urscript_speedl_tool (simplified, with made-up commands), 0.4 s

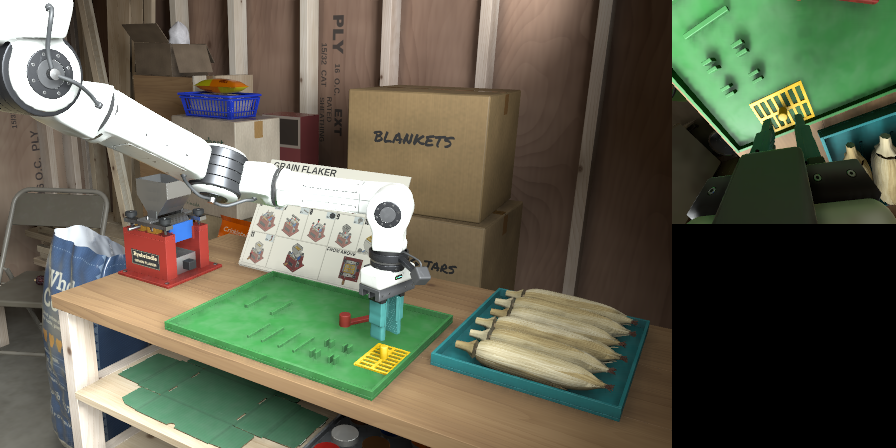R 98 476 994, 0 100 0, 73 0 69, 30. Base. Camera 544, 0 27 96, 100 -2 0

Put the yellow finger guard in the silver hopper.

speedl(in_tool([-0.002, -0.002, 0.078, 0.00, 0.00, 0.02]), a=5)
rq_move(172)
set_base([0.000, 0.000, 0.000])
